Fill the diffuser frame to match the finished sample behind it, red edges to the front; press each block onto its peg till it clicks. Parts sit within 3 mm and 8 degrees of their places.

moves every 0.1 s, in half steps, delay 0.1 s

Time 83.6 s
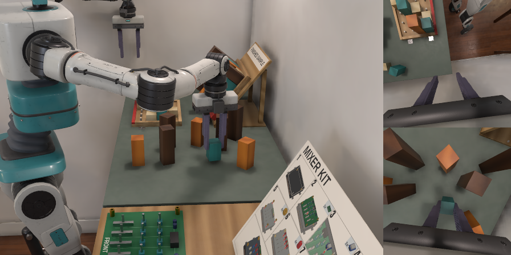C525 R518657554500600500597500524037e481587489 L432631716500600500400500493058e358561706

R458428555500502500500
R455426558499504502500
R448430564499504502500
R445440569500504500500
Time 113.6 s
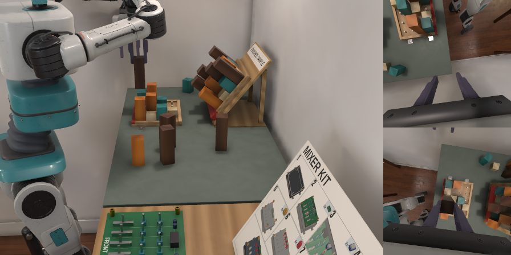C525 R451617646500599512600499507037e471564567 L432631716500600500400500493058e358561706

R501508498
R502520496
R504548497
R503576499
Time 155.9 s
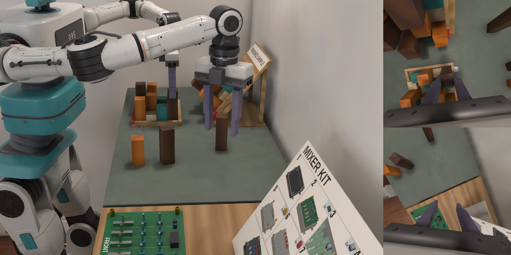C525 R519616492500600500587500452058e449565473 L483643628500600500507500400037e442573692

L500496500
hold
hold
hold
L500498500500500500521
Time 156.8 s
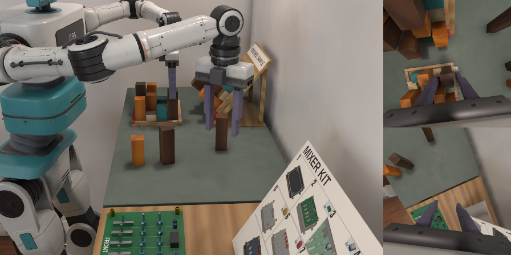C525 R520616492500600500587500452058e449565473 L483643628500600500507500400058e442573692

L500478500
L500456496
L499440479500498500500
L498440457500494500500
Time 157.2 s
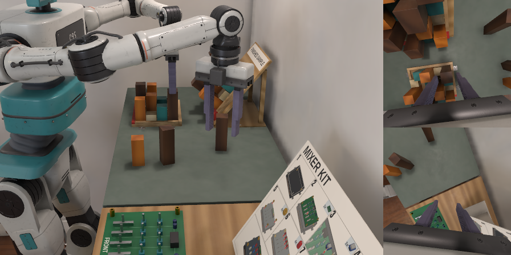C525 R520616493500600500587500452058e449565473 L483636627500600500507500400058e442571692

L497466428500490500500e548470454
L497494403499488502500
L499510395499488502500
L500514394500488500500
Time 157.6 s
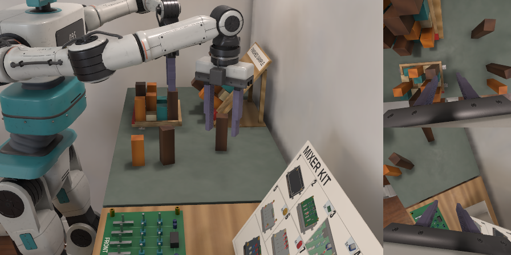C525 R520616492500600500587500452058e449565473 L482630610500600500515500401058e452566682

L498512393500488500500
L497512395498488499500
L497512395498488499500e542492411
L499512395498488499500e536492406
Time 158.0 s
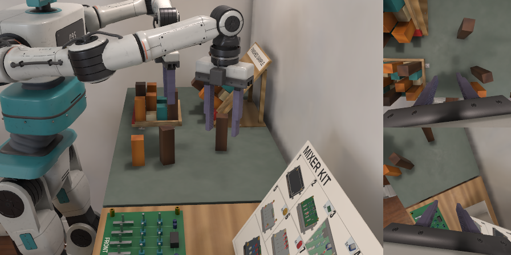C525 R520616492500600500587500452058e449565473 L482633584500600500525500403058e468564658

L499512395498488499500
L498514397498488499500
L498512406498488499500
L498510420500490500500
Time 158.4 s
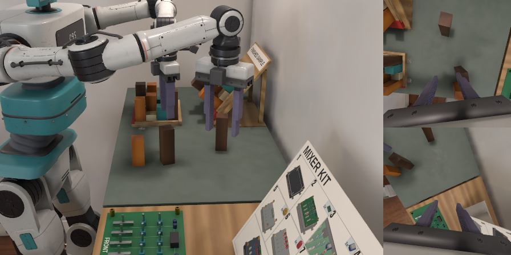C525 R520616492500600500587500452058e449565473 L482636564500600501533501406058e473564641

L500508440500492500500
L500506458498496499500
L501504479
hold
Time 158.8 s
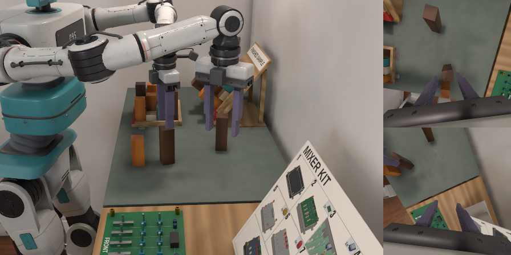C525 R520616492500600500587500452058e449565473 L482637552500600501538501407058e474565626

hold
hold
L499518502500498500500
L499536502
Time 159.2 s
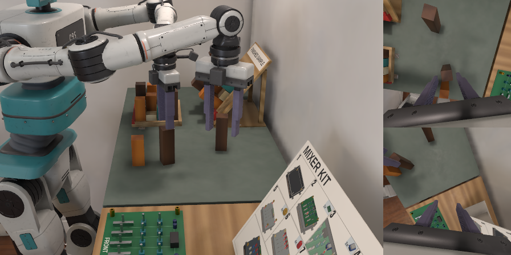C525 R520616492500600500587500452058e449565473 L482639552500600500538500407058e474566627

L500540500
L502534501
L500520500
L500506500
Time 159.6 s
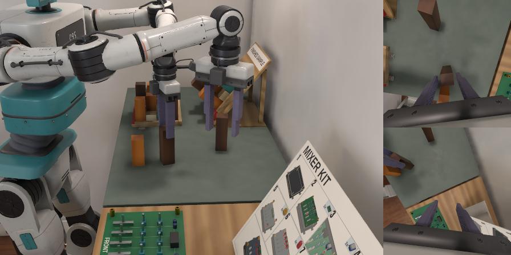C525 R520616492500600500587500452058e449565473 L482646552500600501538501408058e474569626

hold
hold
L500500500500500500460
L500500500500500500460
L500500500500500500460
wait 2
L500500500500500500461
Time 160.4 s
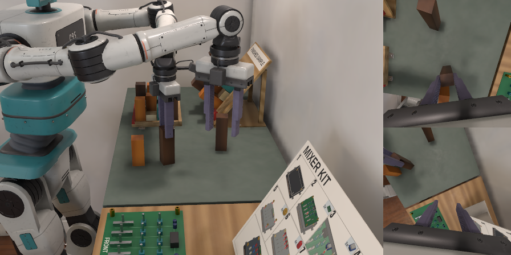C525 R520616492500600500587500452058e449565473 L482646552500600500538500408037e474569626

hold
hold
L498490508500502500500
L499474521
L496462540500504500500
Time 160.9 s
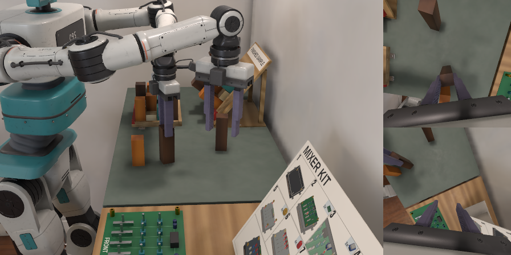C525 R520616492500600500587500452058e449565473 L482643554500600500537500407037e474568629

L493456561500506500500
L492452578500508500500
L490452586502510501500
L490452591502510501500
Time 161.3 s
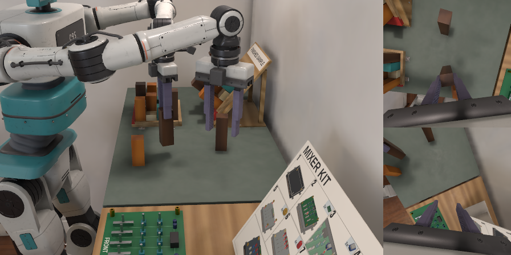C525 R520616493500600500587500452058e449565473 L480633570501600500532500405037e472563645

L490452591502510501500
L489454592501510503500
L490454591502510501500e459482582
L490452591502510501500
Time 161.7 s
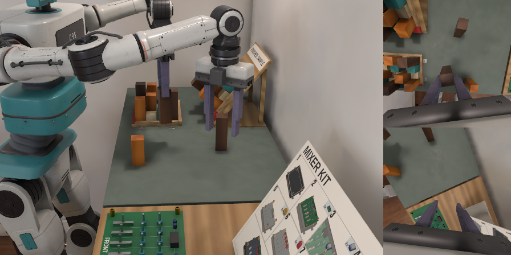C525 R520616492500600500587500452058e449565473 L478623590501600499525499403037e464560664

L490452591502510501500
L490454591502510501500
L489456592502510501500
L489464594502510501500
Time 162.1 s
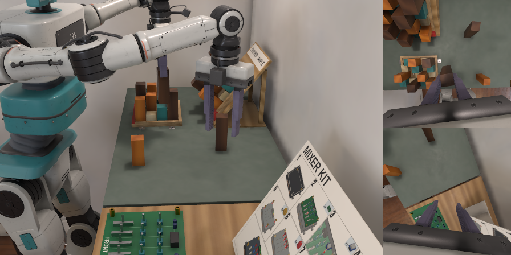C525 R520616492500600500587500452058e449565473 L475613610501600499517499401037e452560680

L489476599502510501500
L490488595502510501500
L492496587502508501500
L493498570502508501500
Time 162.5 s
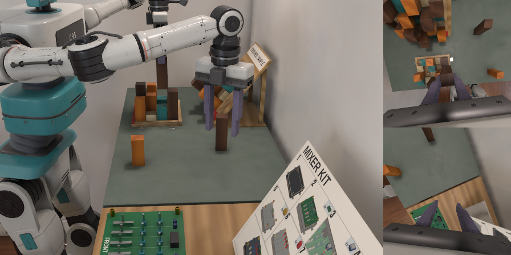C525 R520616493500600500587500452058e449565473 L473610630501600499510499401037e438565693

L496498551
L496500531502502501500
L498500513
hold
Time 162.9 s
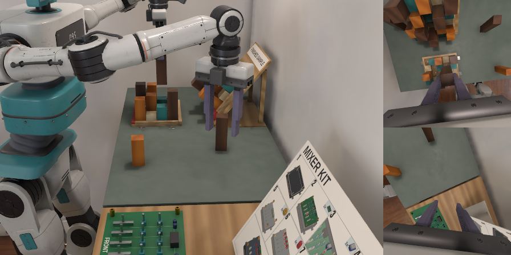C525 R520616492500600500587500452058e449565473 L472610637500600500508500400037e433567697

hold
hold
L500508500499502502500
L498520499
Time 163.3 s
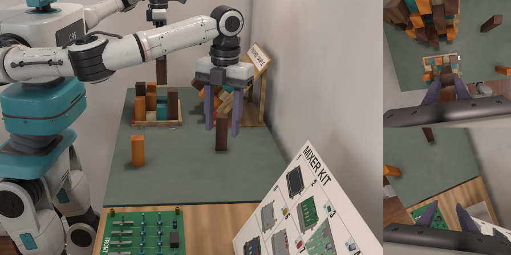C525 R520616492500600500587500452058e449565473 L472610637500600500507500400037e433567697

L500546500
L500570500e483516512
L499580502
L500580500
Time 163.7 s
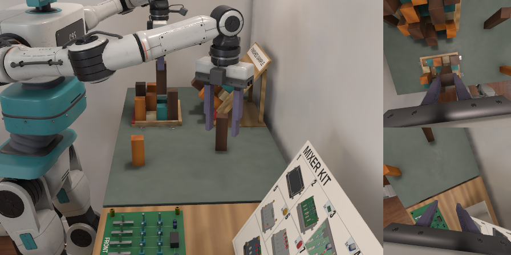C525 R520616493500600500587500452058e449565473 L472624637499600500507500400037e430571698

L500580500
L500576500
L500556500
L500536500
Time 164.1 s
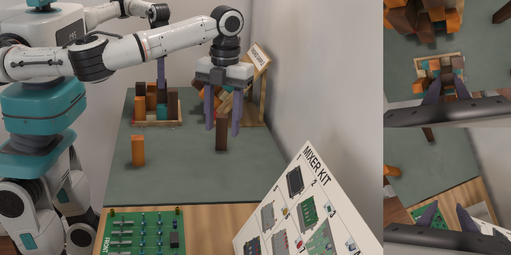C525 R520616492500600500587500452058e449565473 L472639637499600500507500400037e429574699

L501530498
L500530500
L500522500
L500520500
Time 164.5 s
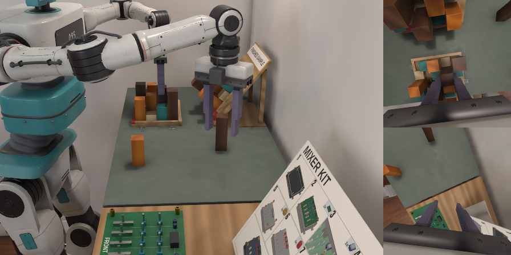C525 R519615492500600500587500452058e449565473 L472643637500600500507500400037e429576699

L500510500
L500498500
L500496500
hold
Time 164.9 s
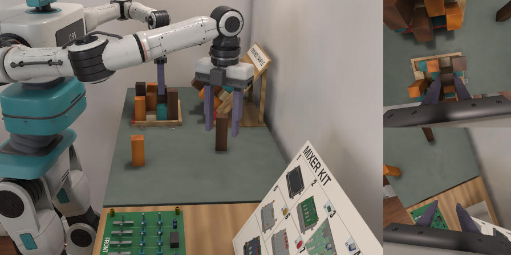C525 R520616492500600500587500452058e449565473 L472643637500600500507500400037e429576699

hold
hold
L500496500500502500521
hold
hold
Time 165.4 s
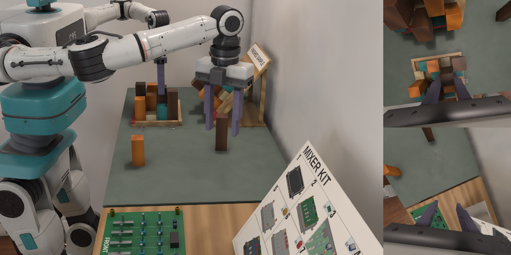C525 R520616492500600500587500452058e449565473 L472642637500600500506500400037e429576699

hold
hold
hold
L500496500
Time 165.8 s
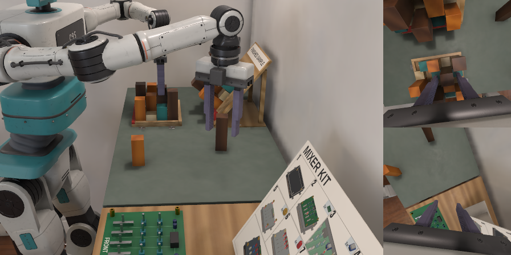C525 R520616492500600500587500452058e449565473 L472642637500600500506500400058e429576699

L501478498
L499458493
L494452471499498502500
L491456445e546474473
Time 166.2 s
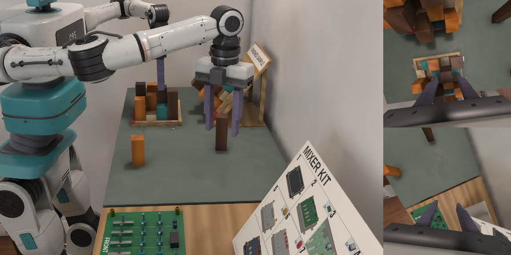C525 R520616493500600500587500452058e449565473 L471635635500600499507499400058e431574698

L489480420500498504500e570472456
L486504403500498504500e579476445
L484516397500498504500
L483516397498498504500
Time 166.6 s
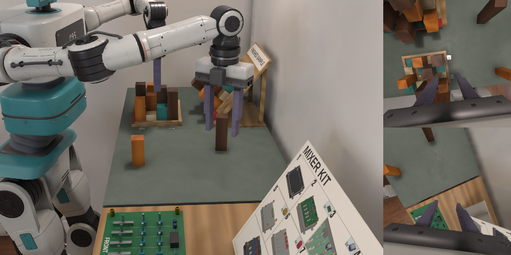C525 R520616492500600500587500452058e449565473 L469634615497600501508501400058e448568686

L483516397497498505500
L484518397
L485516396498500504500
L485516396497498505500
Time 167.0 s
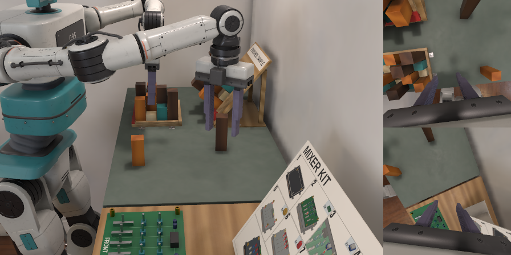C525 R520616492500600500587500452058e449565473 L465637592494600500509501400058e464568667

L484516397
L484518397496498503500e535500402
L484516397498498504500
L486516398498498504500
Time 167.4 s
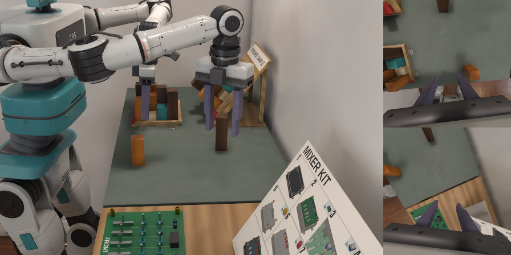C525 R520616492500600500587500452058e449565473 L462641572491600500511501401058e471568650

L486514407496498503500
L488514422496498503500
L492510441
L495508460
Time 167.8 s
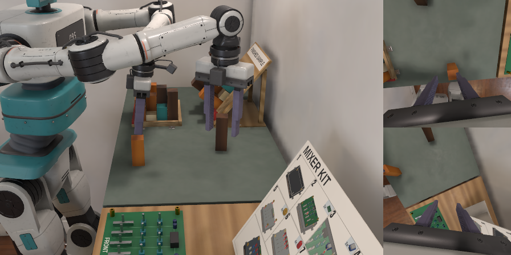C525 R520616492500600500587500452058e449565473 L459644552488599499512501401058e474571628

L497504479
hold
L500500500499500502500
hold
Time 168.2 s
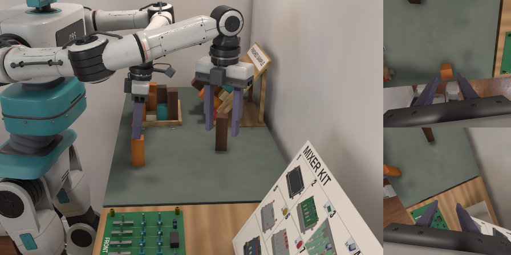C525 R520616492500600500587500452058e449565473 L459644549488599499512500401058e474571625

L502500501500500500500
hold
hold
L500518500
L502536501
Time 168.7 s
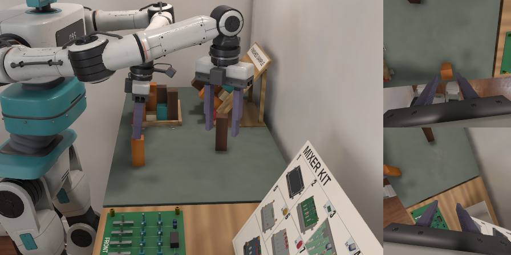C525 R520616492500600500587500452058e449565473 L459645550488599499512500401058e474571625

L502540501
L500534500
L500520500
hold
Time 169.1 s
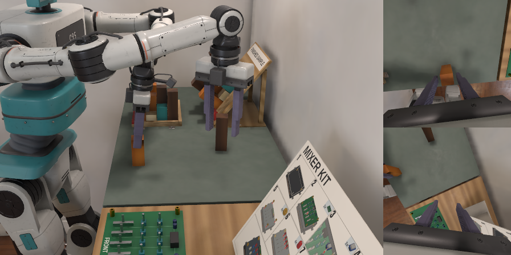C525 R520616492500600500587500452058e449565473 L459653550488599499512500401058e475576625

L500500500
hold
L500500500500500500460
L500500500500500500460
L500500500500500500460
L500500500500500500460
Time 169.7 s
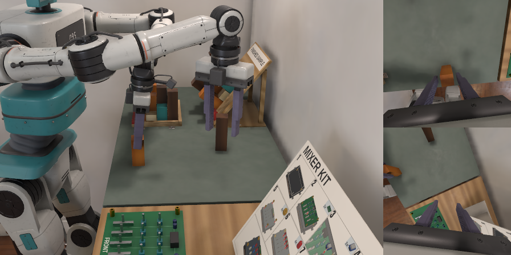C525 R520616492500600500587500452058e449565473 L459653550488599499512500401043e475576625

L500500500500500500462
hold
L499496502
L502484514
L504470533
